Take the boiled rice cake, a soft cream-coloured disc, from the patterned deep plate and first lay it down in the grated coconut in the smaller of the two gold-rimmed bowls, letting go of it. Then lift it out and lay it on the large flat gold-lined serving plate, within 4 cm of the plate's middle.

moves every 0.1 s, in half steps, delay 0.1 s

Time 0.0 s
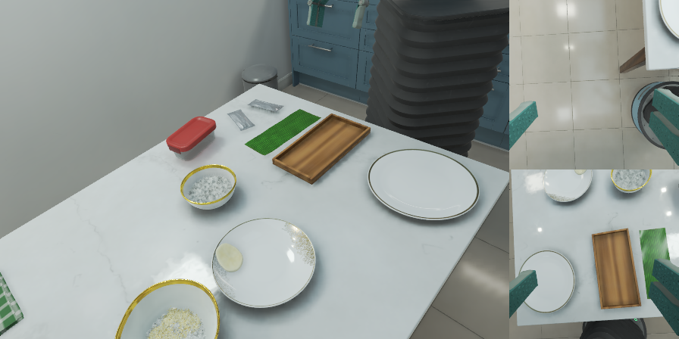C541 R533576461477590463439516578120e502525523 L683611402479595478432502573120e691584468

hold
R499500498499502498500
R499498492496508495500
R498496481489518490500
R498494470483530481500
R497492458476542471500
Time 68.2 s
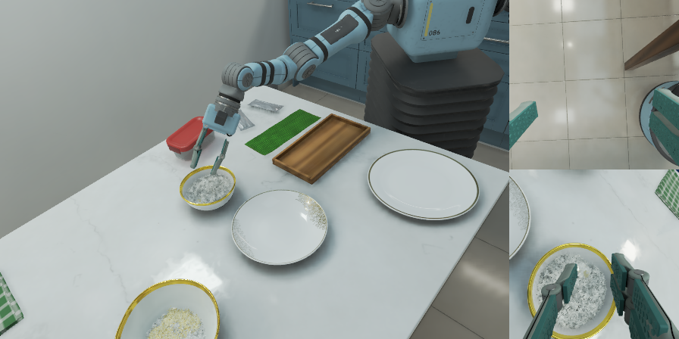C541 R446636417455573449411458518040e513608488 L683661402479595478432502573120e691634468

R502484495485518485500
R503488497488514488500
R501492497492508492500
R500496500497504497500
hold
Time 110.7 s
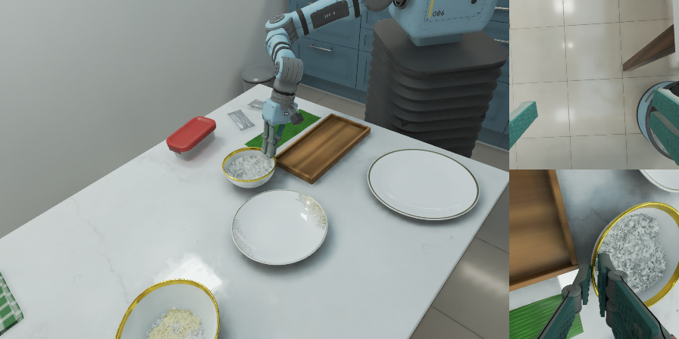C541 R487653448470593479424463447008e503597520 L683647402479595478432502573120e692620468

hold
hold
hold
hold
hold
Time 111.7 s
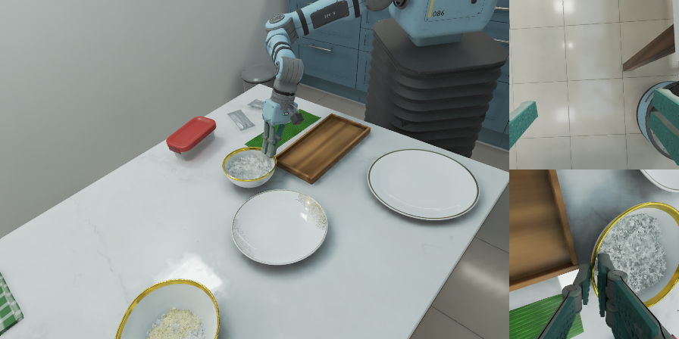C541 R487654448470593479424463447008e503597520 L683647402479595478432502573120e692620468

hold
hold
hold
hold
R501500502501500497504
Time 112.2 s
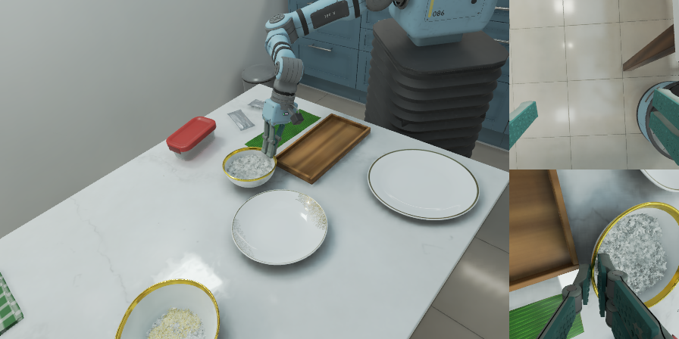C541 R487654448470593479424463447008e503597520 L683647402479595478432502573120e692620468

R501500502501500497512
R501500502
R500498500500500500508
R503484501
R503470503500500500503 L500500500
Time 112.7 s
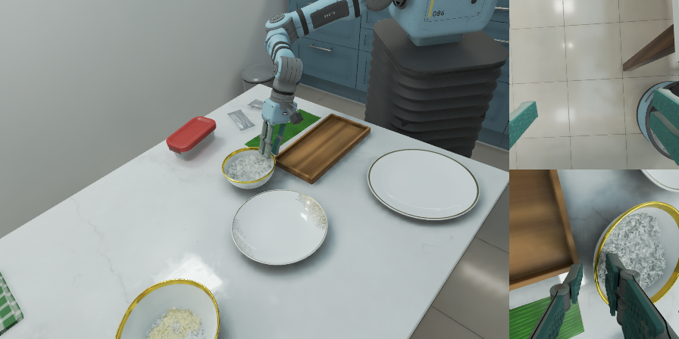C541 R487653448471593480423464447028e503597520 L683647402479595478432502573120e692620468

R503462501
R495464498500500500507
R479478487503496497500
R464492479508492492508
R458504470509488490500
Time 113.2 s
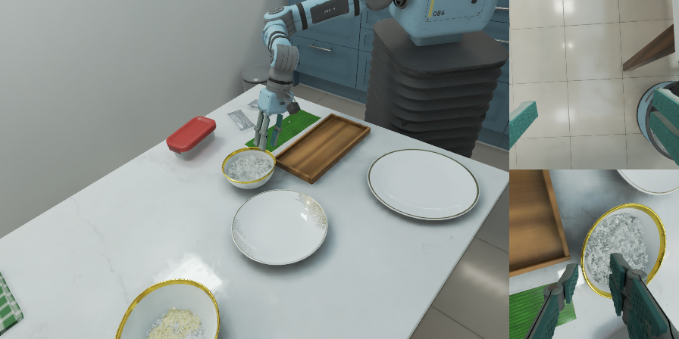C541 R485645447473594480424466445039e502591519 L683647402479595477432502573120e691620468

R457510467509488490508
R464512468508490492500
R470512472507492495505
R475518478504494498500
R481524482
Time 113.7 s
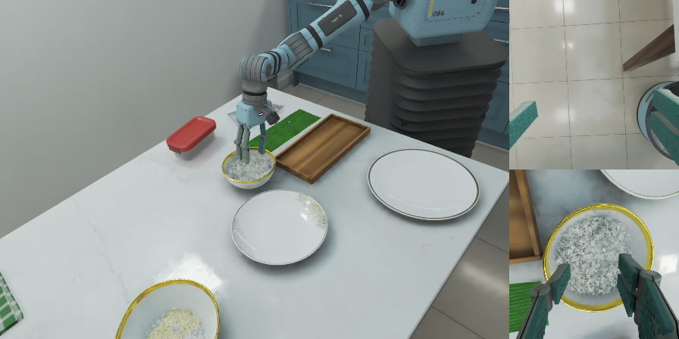C541 R474648439485598485426479436056e511605501 L683647402479595477432502573120e691620468

R489516490
hold
hold
R500500500
hold
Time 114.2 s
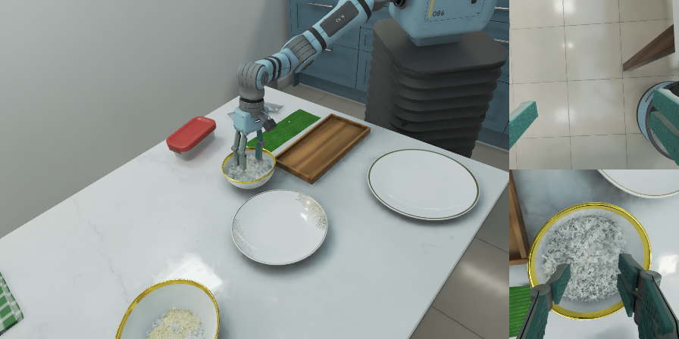C541 R472650438484598485427478435056e513606496 L683647402479595478432502573120e691620468

hold
hold
hold
hold
hold
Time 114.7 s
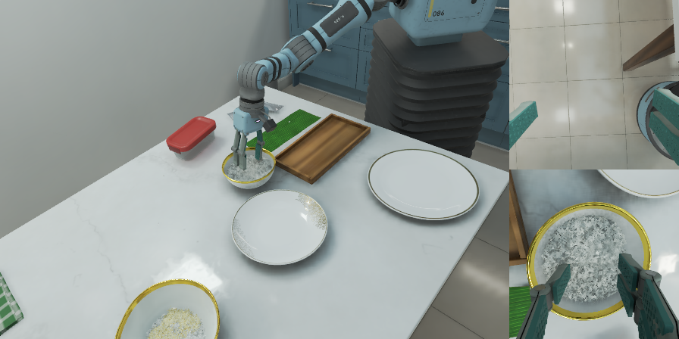C541 R472651438484597485427478435056e513606496 L683647402479595478432502573120e691620468

hold
hold
hold
hold
hold
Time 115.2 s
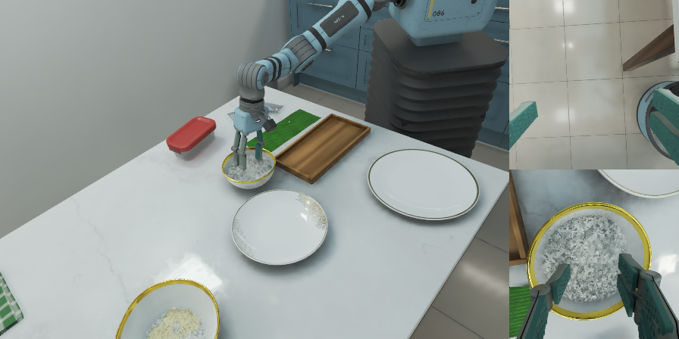C541 R472651438484597485427478435056e513606496 L683647402479595478432502573120e691620468

hold
hold
hold
hold
hold
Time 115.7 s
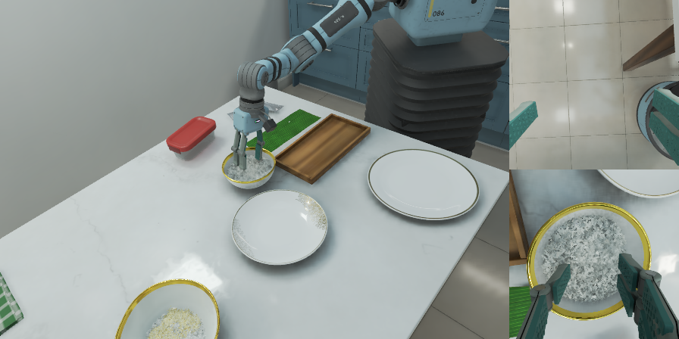C541 R472651438484597485427478435056e513606496 L683647402479595478432502573120e691620468

hold
hold
hold
hold
hold
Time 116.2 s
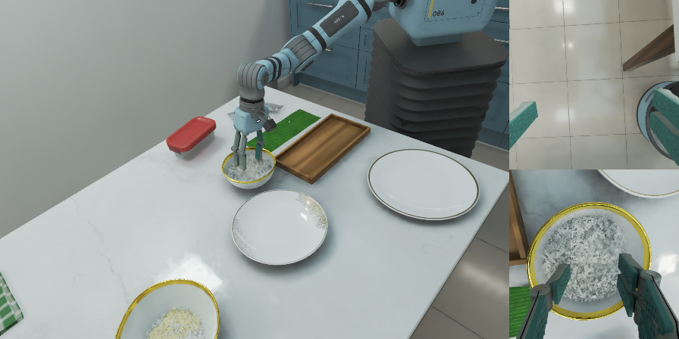C541 R472651438484597485427478435056e513606496 L683647402479595478432502573120e691620468

hold
hold
hold
hold
hold
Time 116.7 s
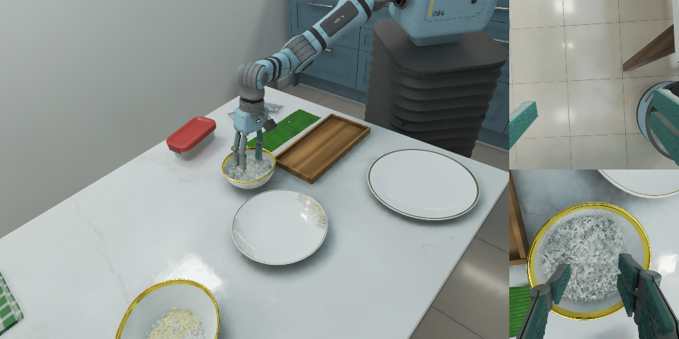C541 R472651438484597485427478435056e513606496 L683647402479595478432502573120e691620468

hold
hold
hold
hold
hold
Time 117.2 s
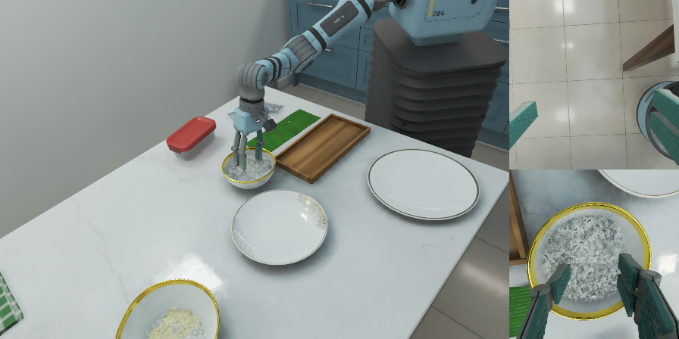C541 R472651438484597485427478435056e513606496 L683647402479595478432502573120e691620468

hold
hold
hold
hold
hold
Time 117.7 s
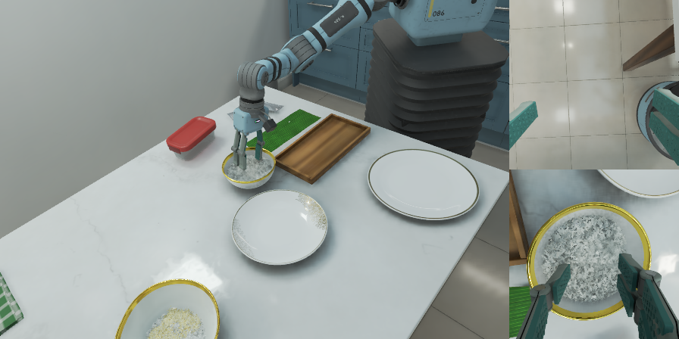C541 R472651438484597485427478435056e513606496 L683647402479595478432502573120e691620468

hold
hold
hold
hold
hold
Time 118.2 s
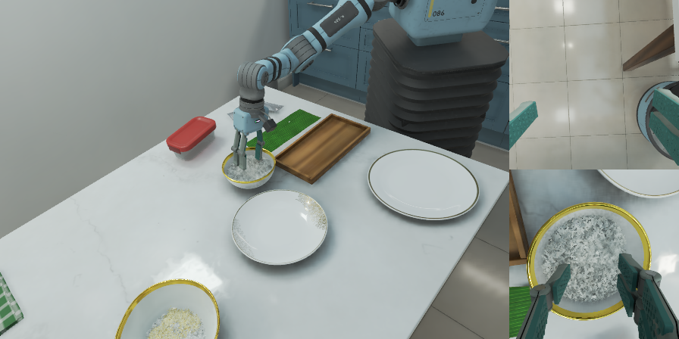C541 R472651438484597485427478435056e513606496 L683647402479595478432502573120e691620468

hold
hold
hold
hold
hold
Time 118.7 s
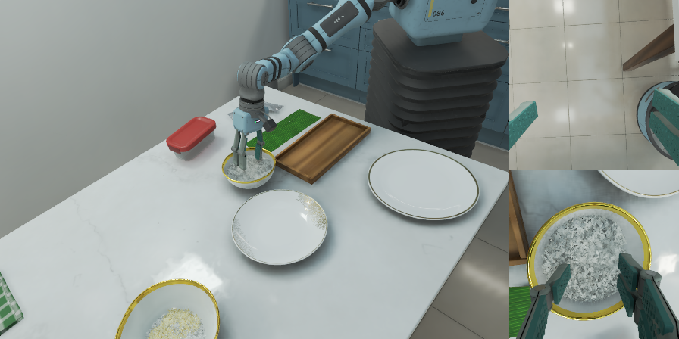C541 R472651438484597485427478435056e513606496 L683647402479595478432502573120e691620468

R502502499500506500500
R501502497497512499500
R500504496497520497500
R500504496497528497497
R502506495496534495500
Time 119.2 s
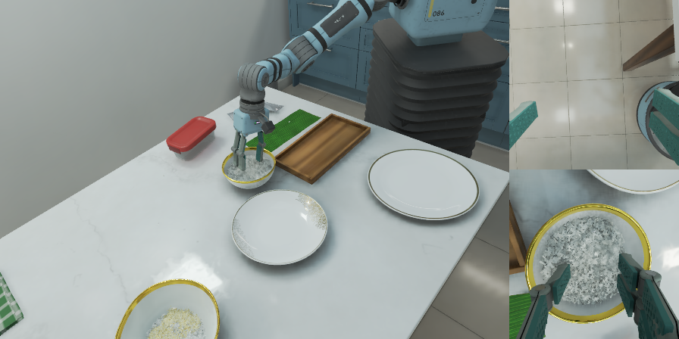C541 R472651437483597485420478445056e514606496 L683647402479595478432502573120e691620468

R502506495496534495500
R502506495496534495500
R502506495494532496500
R502506495494534496500
R502506495496534495500
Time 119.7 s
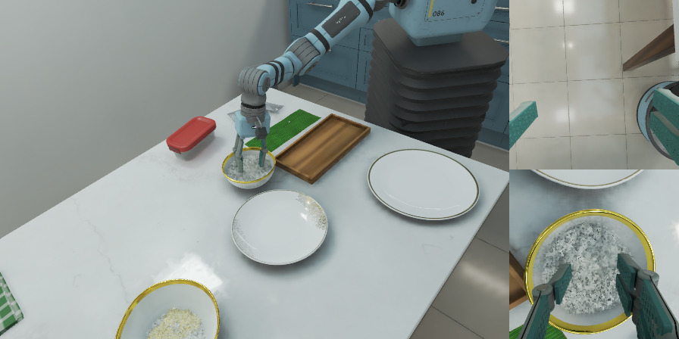C541 R473653435483598486406480474053e515607493 L683647402479595478432502573120e691620468

R502506495496534495500
R502506495497534497497
R500506496497532497500
R500506496494532496500
R501504497495528498500
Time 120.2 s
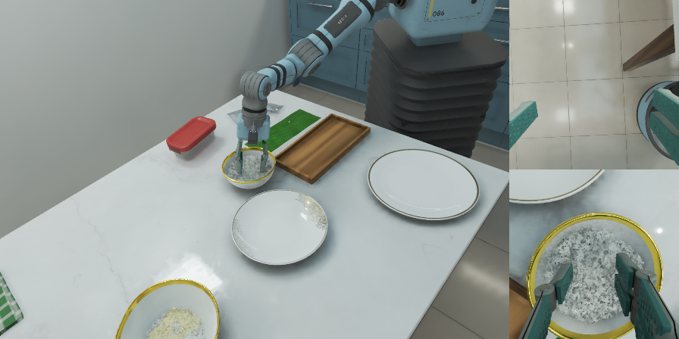C541 R473655434483598488402483506050e517606490 L683647402479595478432502573120e691620468

R501504497497520497500
R501508497499512498500
R502510499
R500512500
R500514500
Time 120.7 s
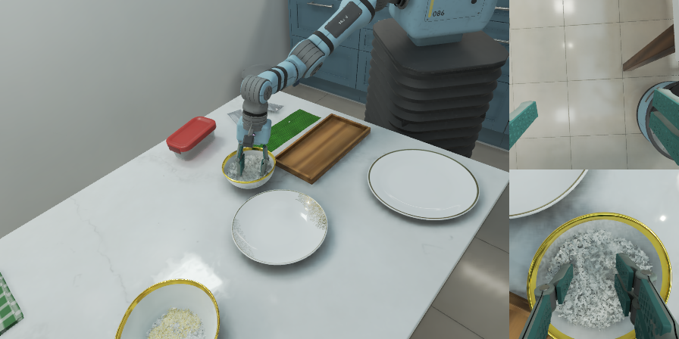C541 R473657433483598488403485520050e518607489 L683647402479595478432502573120e691620468

R500514500
R500514500
R500514500
R500514500500500500493
R496512502499500498500
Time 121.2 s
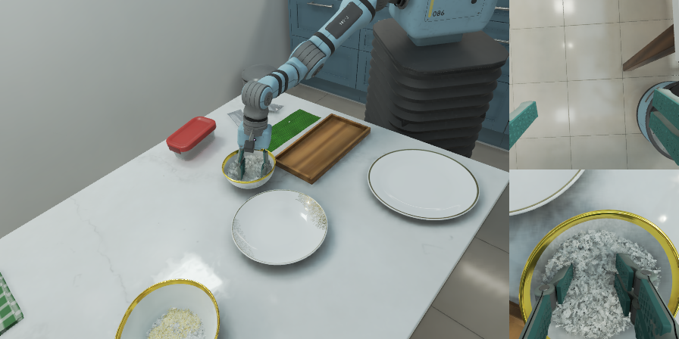C541 R473661433483598488403485519050e519608488 L683647402479595478432502573120e691620468

R494510501498500496486
R491508500498500496500
R489506500499500498493
R490504502499500498500
R490502502499500498492
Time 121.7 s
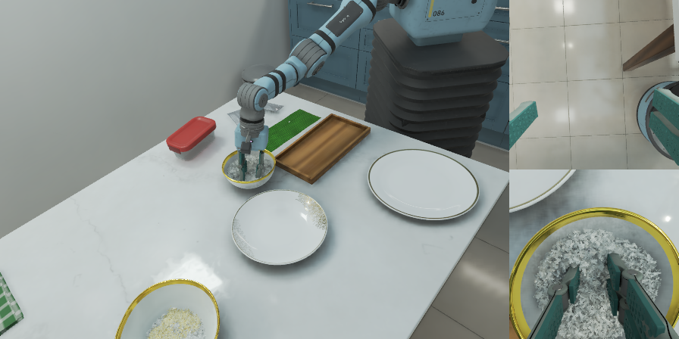C541 R472662434486598487403488519030e519606487 L683647402479595477432502573120e691620468

R490502502501500497500
R489502500500500500492
R491504500501500506500
R492504501504500514496
R496506502505500515500
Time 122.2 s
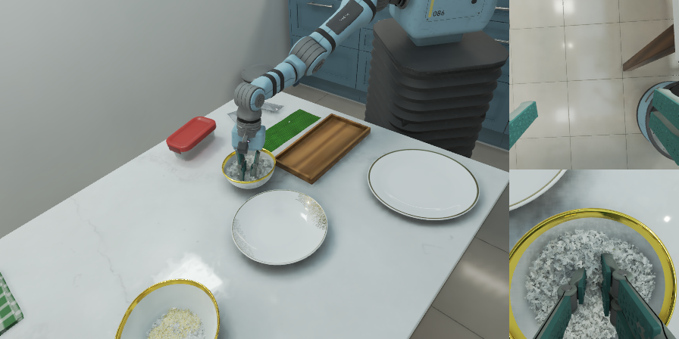C541 R470662434484598488403486519013e519604486 L683647402479595478432502573120e691620468

R498506501504500518494
R498504501504500524500
R498504501505500526500
R498504501504500518500
hold
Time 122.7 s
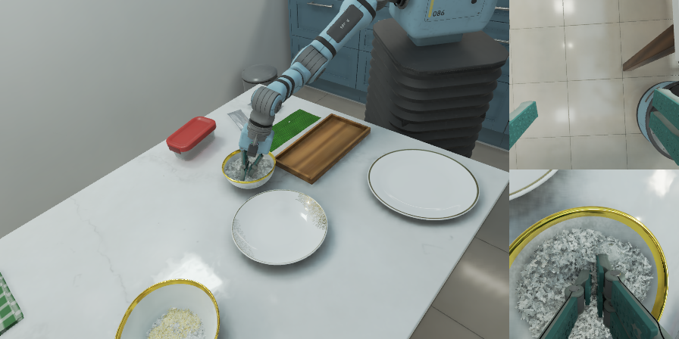C541 R469663434465593492408467519004e520612490 L683647402479595478432502573120e691620468

hold
hold
hold
hold
R500498500501498502500
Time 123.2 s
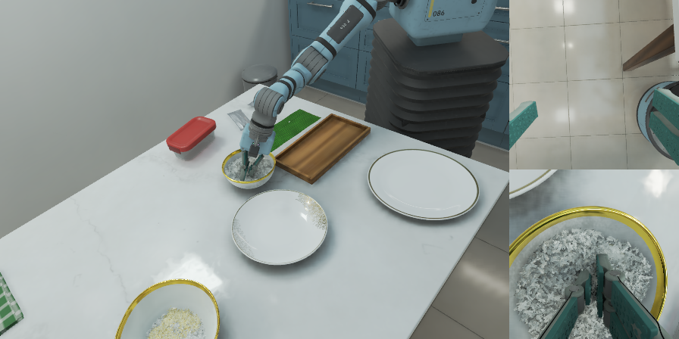C541 R469663434463593492408465519004e520613490 L683647402479595478432502573120e692620468

R500494500500498504500
R498490501501496506500
R498486501502496505500
R499484503502496505500
R500484500501496506500
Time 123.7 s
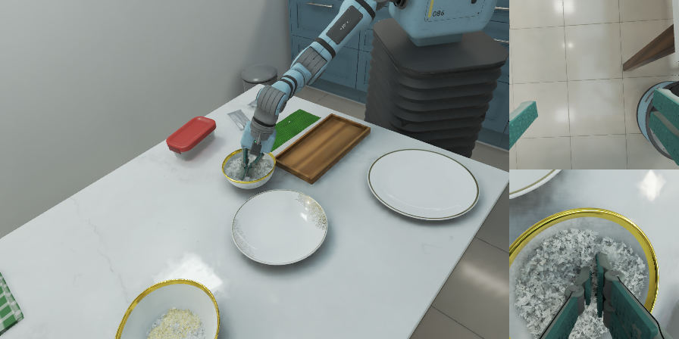C541 R469660434460591492409461516003e520614492 L683647402479595478432502573120e691620468

R498486501501496506500
R498484501501496506500
R498484501501494508500
R500486500501494508500
R500484500501496506500
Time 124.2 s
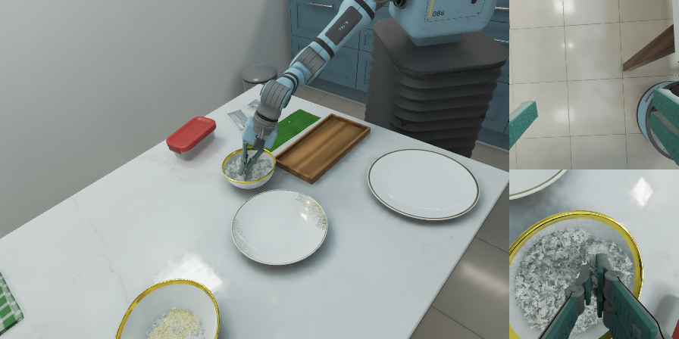C541 R468656434454588491411455511003e519615494 L683647402479595478432502573120e691620468

R499484503501496506500
R499484503501496506500
R498486501501496506500
R500492500
R500496500501498502500
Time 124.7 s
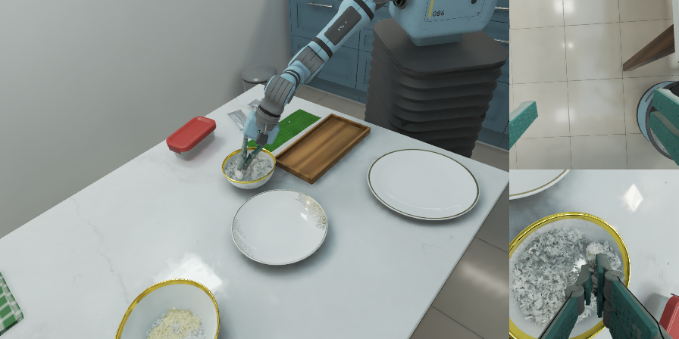C541 R468652435449586489414450508003e518615496 L683647402479595478432502573120e691620468

hold
hold
hold
hold
hold
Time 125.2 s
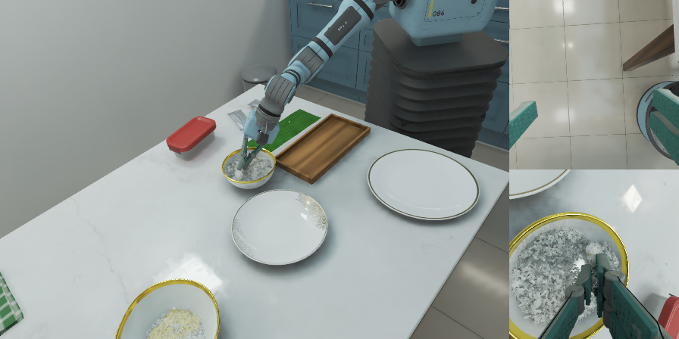C541 R468652435449585489414449507003e518615496 L683647402479595478432502573120e691620468

hold
hold
hold
hold
hold
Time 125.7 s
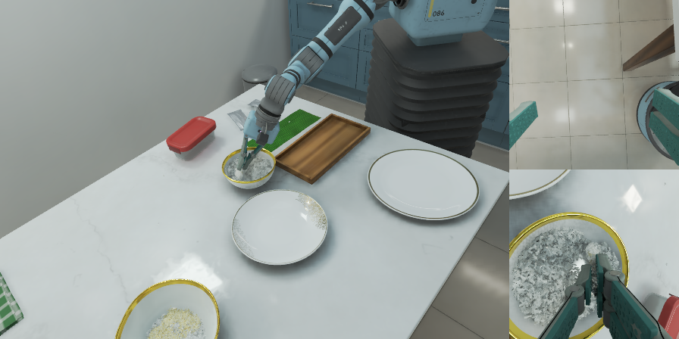C541 R468652435449585489414449507003e518615496 L683647402479595478432502573120e691620468

hold
hold
hold
hold
hold
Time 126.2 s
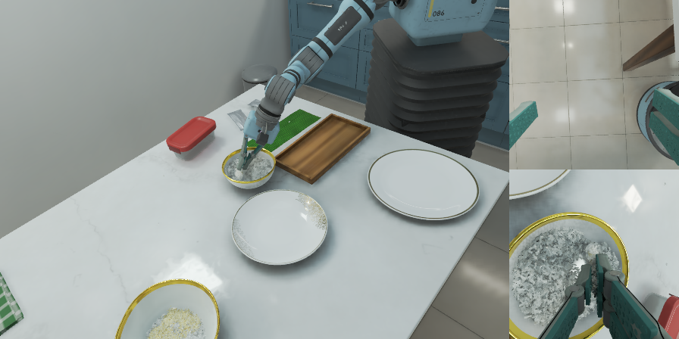C541 R468652435449585489414449507003e518615496 L683647402479595478432502573120e691620468

hold
hold
hold
hold
hold
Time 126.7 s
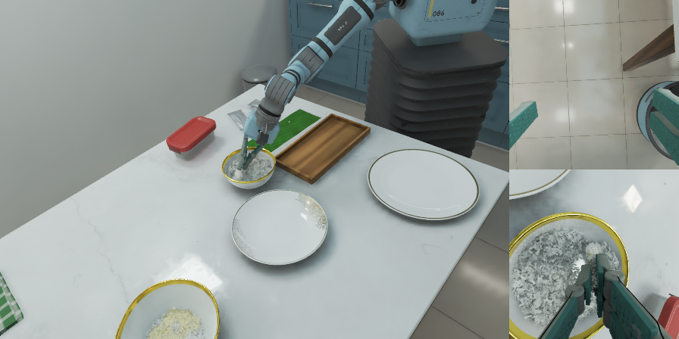C541 R468652435449585489414449507003e518615496 L683647402479595478432502573120e691620468

hold
hold
hold
hold
hold
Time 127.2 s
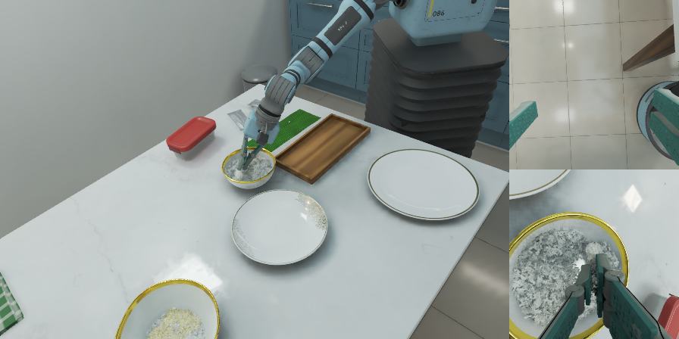C541 R468652435449585489414449507003e518615496 L683647402479595478432502573120e691620468

hold
hold
hold
hold
hold
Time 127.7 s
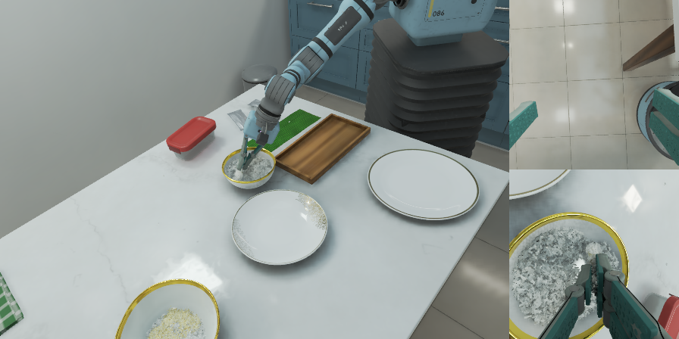C541 R468652435449585489414449507003e518615496 L683647402479595478432502573120e691620468

hold
hold
hold
hold
hold
